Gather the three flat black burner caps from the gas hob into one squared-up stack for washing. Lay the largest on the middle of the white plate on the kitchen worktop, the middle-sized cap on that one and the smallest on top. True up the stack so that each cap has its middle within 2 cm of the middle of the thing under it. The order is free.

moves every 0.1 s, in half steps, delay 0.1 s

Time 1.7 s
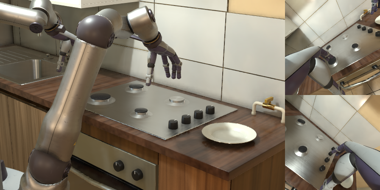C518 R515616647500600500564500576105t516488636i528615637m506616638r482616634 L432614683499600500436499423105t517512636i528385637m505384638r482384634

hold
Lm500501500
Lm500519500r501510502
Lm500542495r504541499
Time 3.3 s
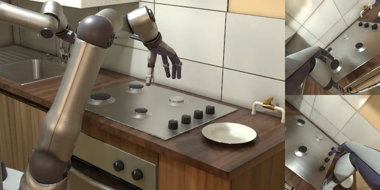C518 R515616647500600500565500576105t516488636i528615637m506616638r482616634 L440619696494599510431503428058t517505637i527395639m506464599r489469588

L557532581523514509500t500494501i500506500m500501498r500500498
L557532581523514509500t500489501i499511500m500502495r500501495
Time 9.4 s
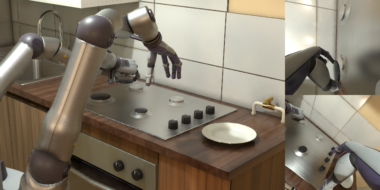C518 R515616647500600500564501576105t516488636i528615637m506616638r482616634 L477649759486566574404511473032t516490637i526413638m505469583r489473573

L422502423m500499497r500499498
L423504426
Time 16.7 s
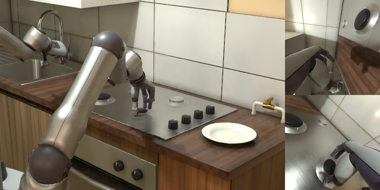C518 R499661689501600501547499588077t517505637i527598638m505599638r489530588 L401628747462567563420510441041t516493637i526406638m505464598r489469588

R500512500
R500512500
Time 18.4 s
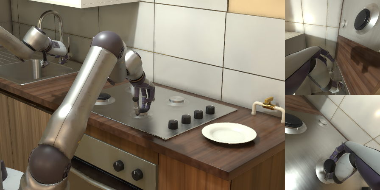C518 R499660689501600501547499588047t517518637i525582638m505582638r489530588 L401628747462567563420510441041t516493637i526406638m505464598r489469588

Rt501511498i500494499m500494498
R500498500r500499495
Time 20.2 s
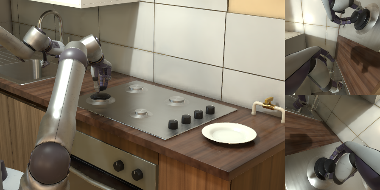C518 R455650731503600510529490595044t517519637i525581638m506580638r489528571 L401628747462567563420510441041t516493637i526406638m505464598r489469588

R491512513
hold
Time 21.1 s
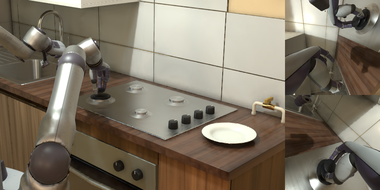C518 R454654733503599510529490595044t517519637i525581638m506580638r489528571 L401628747462567563420510441041t516493637i526406638m505464598r489469588

R507510498
R500500500500500500500
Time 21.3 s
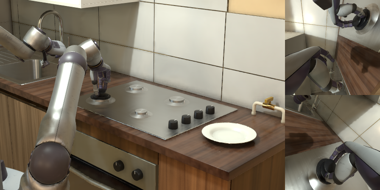C518 R455654733503599511529489595044t517519637i525581638m505580638r489528571 L401628747462567563420510441041t516493637i526406638m505464598r489469588

R500500500
hold
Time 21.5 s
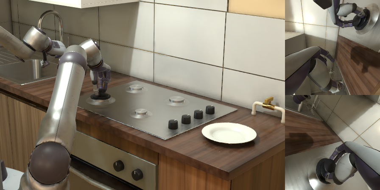C518 R455654733503599510529489595044t518519637i525581638m506580638r489528571 L401628747462567563420510441041t516493637i526406638m506464598r489469588

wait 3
R503500500t500511499
Rt500505499i500497499m500497499
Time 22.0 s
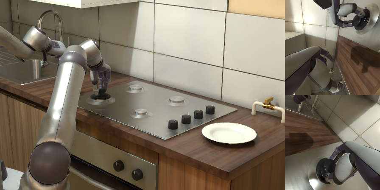C518 R455654733503599510529489595044t518519637i525581638m505580638r489528571 L401628747462567563420510441041t516493637i526406638m506464598r489469588

R503498500t500500499i500501500m500501500
Rt500499500
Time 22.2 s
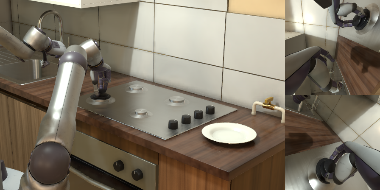C518 R455654733503599510529489595045t517519637i525581638m506580638r489528571 L401628747462567563420510441041t516493637i526406638m505464598r489469588

Rt500499500i500502500m500502500
R500498500t500498500i500502500m500502500
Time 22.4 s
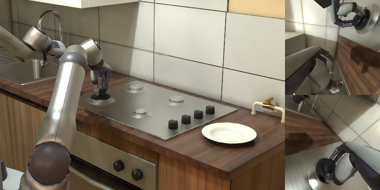C518 R455654733503599510529489595047t517517636i525582638m505581638r489528571 L401628747462567563420510441041t516493637i526406638m506464598r489469588

R500496500t500497500i500503500m500504500
Rt500492500i501509500m500511500r500501508
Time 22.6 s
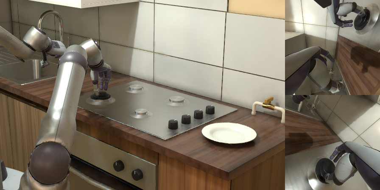C518 R456654733503599511529489595049t517517636i525583638m505582638r489528571 L401628747462567563420510441041t516493637i526406638m506464598r489469588

R500498500t500487500i501514500m500515500r500501511
Rt499484500i502517500m500518500r500501512
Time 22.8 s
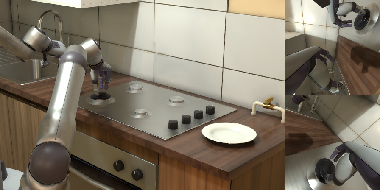C518 R456653733503599511529489595056t517514636i526587638m506586638r489528572 L401628747462567563420510441041t516493637i526406638m506464598r489469588

Rt500486501i502517500m500517500r500502509
Rt500486500i502516500m500517500r500502506
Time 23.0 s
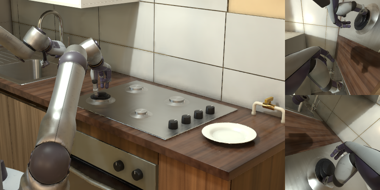C518 R456653733503599511529489595071t517507637i526595638m506595638r489528579 L401628747462567563420510441041t516493637i526406638m505464598r489469588

Rt500489499i501511499m500512500r500502504
Rm500507500
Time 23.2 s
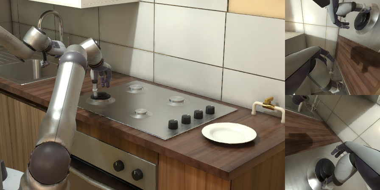C518 R456653733503599511529489595092t517497637i528606638m505606638r489529585 L401628747462567563420510441041t516493637i526406638m505464598r489469588

Ri500502499
Rr500500501
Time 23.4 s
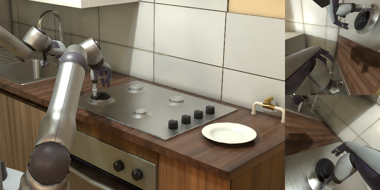C518 R456653733503599511529489595105t517488636i528614637m505615638r489531588 L401628747462567563420510441041t516493637i526406638m505464598r489469588

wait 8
R500504500497500500500
R500510500494500501500
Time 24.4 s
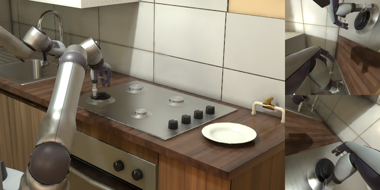C518 R456653733503599511529489595105t517488636i528615637m506615638r489531588 L401628747462567563420510441041t516493637i526406638m505464598r489469588

R499512502493500502500
R500512500493500502500
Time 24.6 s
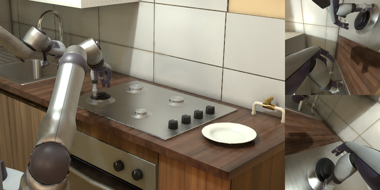C518 R456654733503600509529491595105t517488636i528615637m505615638r489531588 L401628747462567563420510441041t516493637i526406638m505464598r489469588

R500510500492500501500
R500512500492500501500
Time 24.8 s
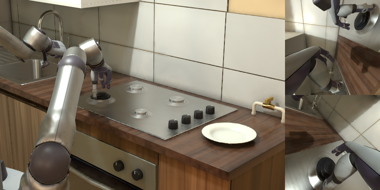C518 R455655733502600507529493595105t517488636i528615637m506615638r489531588 L401628747462567563420510441041t516493637i526406638m506464598r489469588

R498512499494500501500
R500510500494500501500
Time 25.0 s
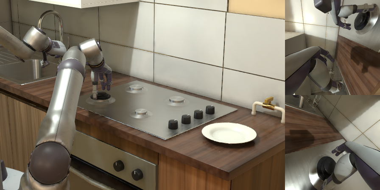C518 R455657733501600503529497596105t517488636i528615637m506615638r489531588 L401628747462567563420510441041t516493637i526406638m505464598r489469588

R500512500
R500512500
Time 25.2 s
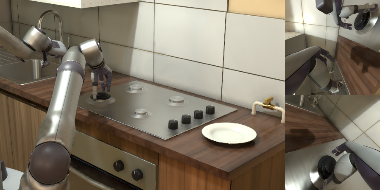C518 R455658732501600501529499596105t517488636i528615637m506615638r489531588 L401628747462567563420510441041t516493637i526406638m506464598r489469588

R501510498
R500512500
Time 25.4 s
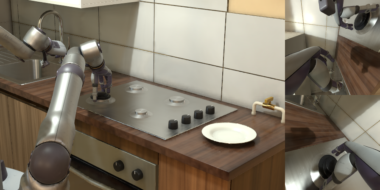C518 R455659732501600500529499596105t517488636i528615637m505615638r489531588 L401628747462567563420510441041t516493637i526406638m505464598r489469588

R500510500
R500510500
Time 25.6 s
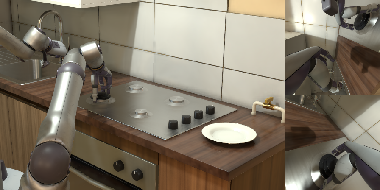C518 R455660732501600500529500596105t517488636i528615637m505615638r489531588 L401628747462567563420510441041t516493637i526406638m506464598r489469588

R500512500
R500512500
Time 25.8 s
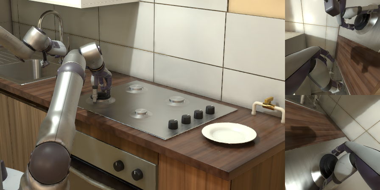C518 R455661732501600500529499596105t517488636i528615637m505615638r489531588 L401628747462567563420510441041t516493637i526406638m506464598r489469588

R500500500
hold
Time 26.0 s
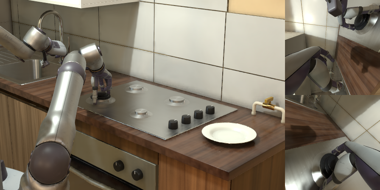C518 R455662732501600501529499596105t517488636i528615637m505615638r489531588 L401628747462567563420510441041t516493637i526406638m506464598r489469588

hold
hold
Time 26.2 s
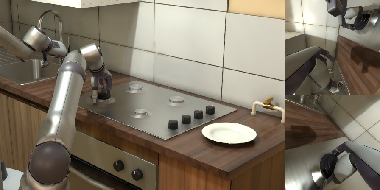C518 R455662732501600500529499596105t517488636i528615637m506616638r489531588 L401628747462567563420510441041t516493637i526406638m506464598r489469588

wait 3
R500492500t500506501i499494501m500494500
R500486500t500511501i499489501m500488500
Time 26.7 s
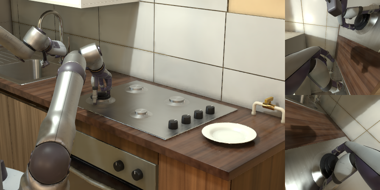C518 R455662732501600500529499596105t517488636i528615637m505615638r489531588 L401628747462567563420510441041t516493637i526406638m506464598r489469588

Rt500512501i499488500m500489500
R500498500t500512500i499490500m500489500
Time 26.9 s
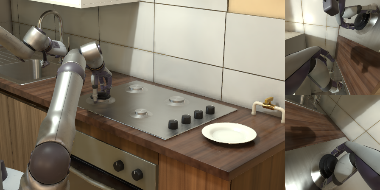C518 R455660732501600501529499596094t517496637i528606639m505607638r489531588 L401628747462567563420510441041t516493637i526406638m505464598r489469588

Rt500504500i500498500m500500499
Rt500506501i500499501m500497500r500499498
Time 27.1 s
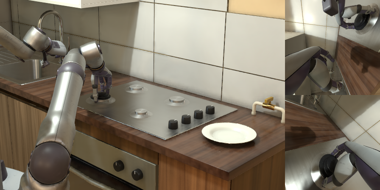C518 R455660732501600500529500596083t517502637i527602638m505602638r489531588 L401628747462567563420510441041t516493637i526406638m506464598r489469588

Rt500514501i500494501m500494500r500498495
Rt501520501i499491501m500490500
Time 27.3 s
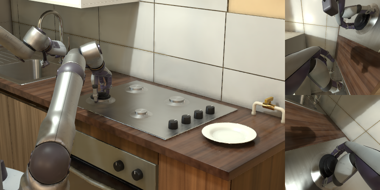C518 R455660732501600500529499596083t517503637i527602639m505602638r489530587 L401628747462567563420510441041t516493637i526406638m505464598r489469588

Rt501518500r500499495
Rt501518499i499490500m500490499r500499495
